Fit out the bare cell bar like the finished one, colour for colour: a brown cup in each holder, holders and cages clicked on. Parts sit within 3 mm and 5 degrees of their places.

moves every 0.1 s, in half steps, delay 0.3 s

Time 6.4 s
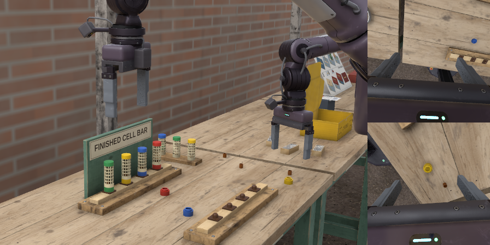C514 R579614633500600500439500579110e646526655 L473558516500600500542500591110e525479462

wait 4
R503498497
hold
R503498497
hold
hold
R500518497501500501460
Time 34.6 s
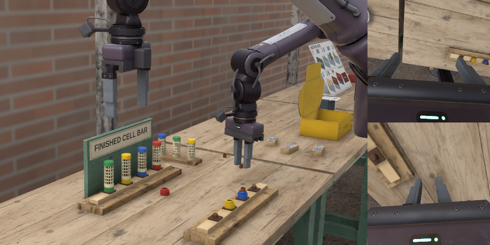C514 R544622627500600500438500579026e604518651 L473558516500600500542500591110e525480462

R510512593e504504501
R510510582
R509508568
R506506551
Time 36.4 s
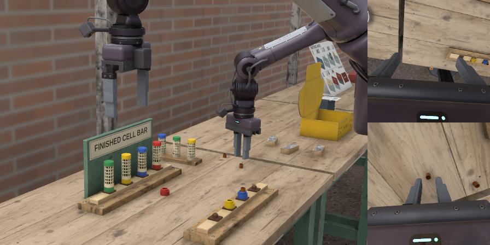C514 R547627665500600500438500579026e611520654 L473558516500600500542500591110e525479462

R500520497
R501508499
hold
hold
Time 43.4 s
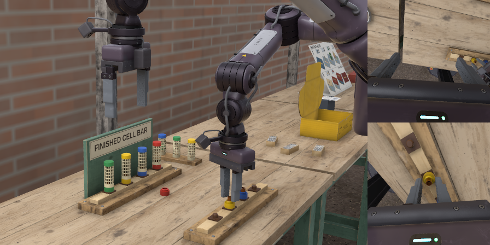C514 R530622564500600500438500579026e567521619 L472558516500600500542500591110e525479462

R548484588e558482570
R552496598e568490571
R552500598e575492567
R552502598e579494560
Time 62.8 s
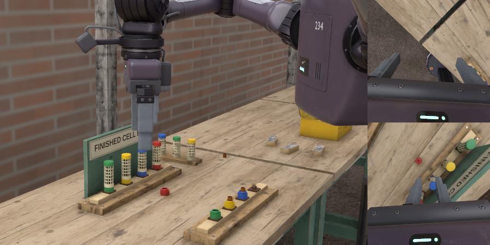C514 R476587613505598479403500474026e533505668 L483558465500600500483500599110e557479450

R447514577494480497500
R457534561496484499500
R475562537497490500500
R490582519
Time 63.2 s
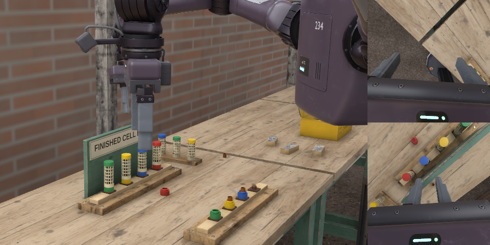C514 R464585631511596475409500460026e528504664 L483558465500600500483500599110e557479450

R499592507
R503592500
R504590499
R503582500501500501500
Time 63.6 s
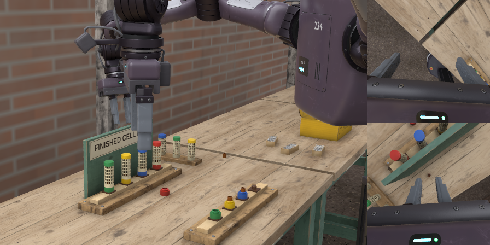C514 R457598640515595473412500452026e520509657 L483558465500600500483500599110e557479450

R501568499
R503548497e488542483
R504532499
R504518499
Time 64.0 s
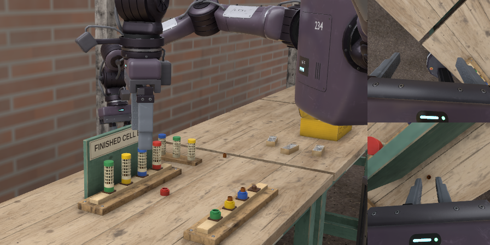C514 R457619641515595474412500452026e517519654 L483558465500600500483500599110e557479450

hold
hold
hold
R503498500
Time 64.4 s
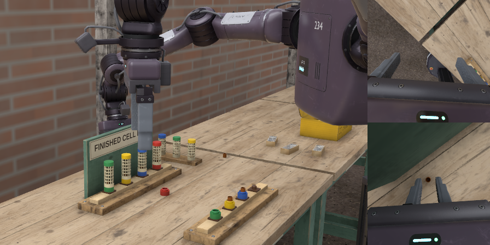C514 R457627641514596474412500452026e515525652 L483558465500600500483500599110e557479450

R503500500
R506516500
R508530500
R507528498
R504520499
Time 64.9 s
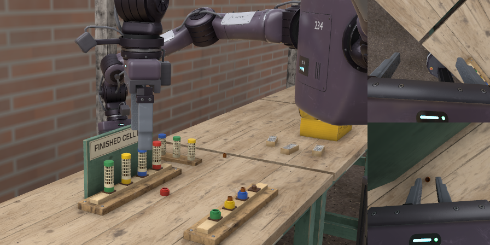C514 R457627641514596474412500452026e515525652 L483558465500600500483500599110e557479450

hold
R504500499
R503498500500500500484
hold
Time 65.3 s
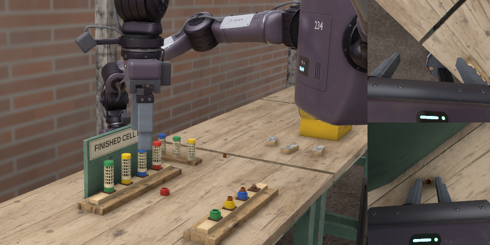C514 R457634641514596474412500452026e515529651 L483558465500600500483500599110e557479450

hold
hold
hold
R504496499500500500497
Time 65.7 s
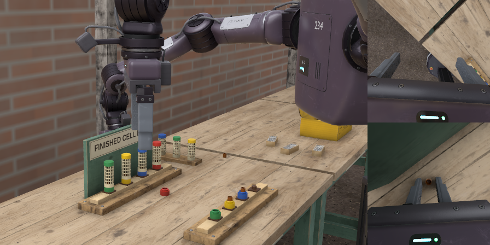C514 R457634641515595474412500452026e514529650 L483558465500600500483500599110e557479450

R504494499
R504478499
R504458499
R504434499
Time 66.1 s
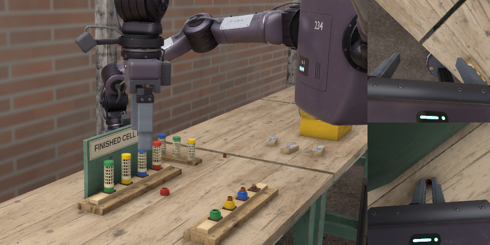C514 R457634641515595474412500452011e514529650 L483558465500600500483500599110e557479450

R504414499
R504402499
R504396499500500500500
R504394499
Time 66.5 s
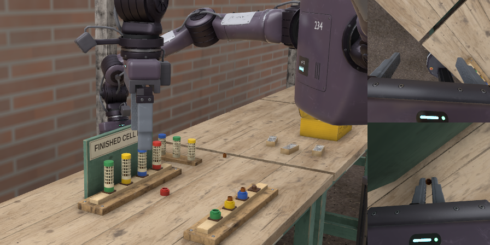C514 R457628641515595474412500452011e516524654 L483558465500600500483500599110e557479450

R506394494e506444497
R511400486500502500500e513442501
R521410473500506500500e518450507
R540444447501512499500e529476522
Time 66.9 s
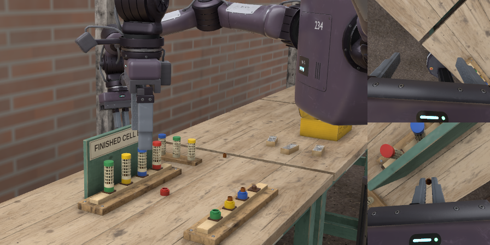C514 R457603641514596474412500452011e520514658 L483558465500600500483500599110e557479450

R557478424500518500500e540496536
R561496414499522499500e536510535
R560502413499522499500
R558514414500520500500
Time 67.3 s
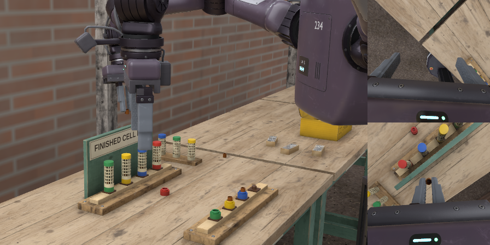C514 R462585634513596474410500456011e526504662 L483558465500600500483500599110e557479450

R560526416500520500500
R560530416499522499500
R560530416497522500500
R558530417499520501500
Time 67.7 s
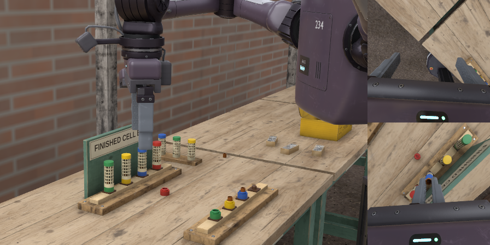C514 R475586616508596472404500471011e534507670 L483558465500600500483500599110e557479450

R557530419500520500500
R558530417499522499500
R558530417499522499500
R558530417500520500500e453500460
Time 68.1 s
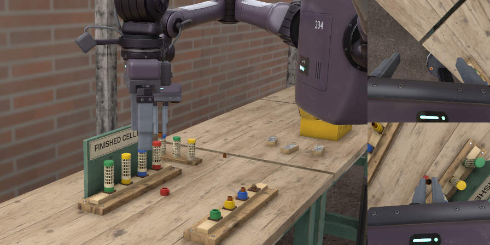C514 R487593597503596471401499487011e535511671 L483558465500600500483500599110e557479450

R558530417500520500500e446500450
R557530419499520501500e443506439
R557530419499520501500
R554528424499520499500
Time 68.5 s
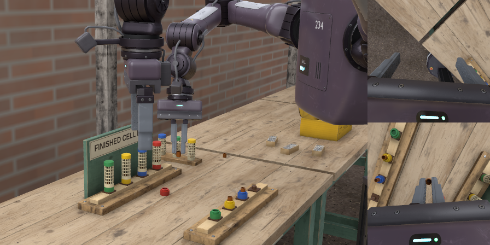C514 R498599581500596471400500502011e527512665 L483558465500600500483500599110e557479450

R550526429499518499500
R543522439500516500500
R536518451500512500500
R526512467499508501500e479508452
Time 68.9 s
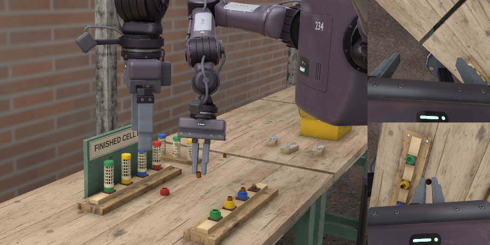C514 R512607561495596471402500519011e514515650 L483558465500600500483500599110e557479450

R517506483499506501500
R508502491
hold
hold
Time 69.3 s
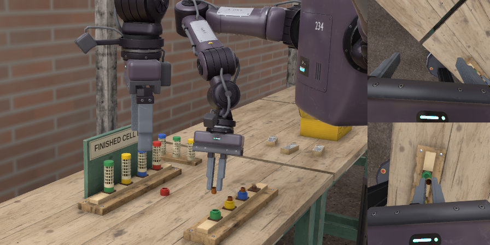C514 R520612549492596472404500528011e506518635 L483558464500600500483500599110e557479450

hold
R503514506
R503530508
R503534508
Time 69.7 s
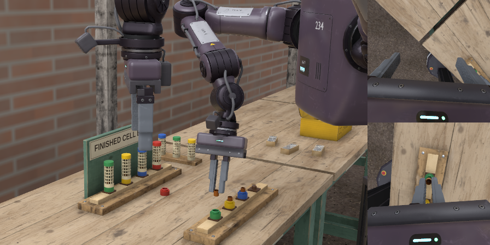C514 R520612548491595472404500529011e506518633 L483558464500600500483500599110e557479450

R501532504
R501522501
R501514501
R501510501
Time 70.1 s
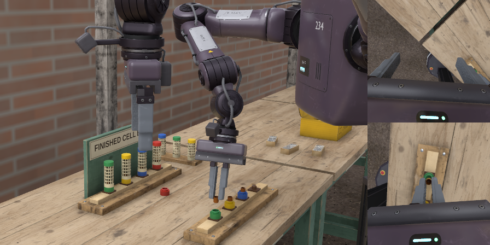C514 R521617549491596472404500529011e506522634 L483558464500600500483500599110e557479450

R504508501
R503504503
hold
hold
